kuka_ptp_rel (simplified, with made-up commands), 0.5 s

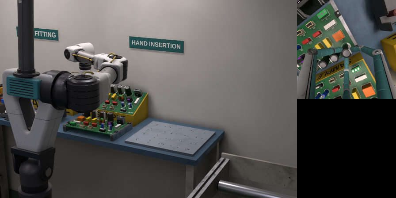R joints 94 -11 -88 60 88 -91 41, 639 203 880, 0 1 -100, 87 49 0, 24, tips 0 -19 198, 16 9 199, -16 9 199. Torso joints 282. Base. Camera -1133 -1052 1604, 85 43 -30, 46 -89 0

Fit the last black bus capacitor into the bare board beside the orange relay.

PTP_REL {A1 -0.86, A2 0.03, A3 -0.40, A4 0.06, A5 -0.61, A6 0.64, A7 0.03}
GRIP(9.2)
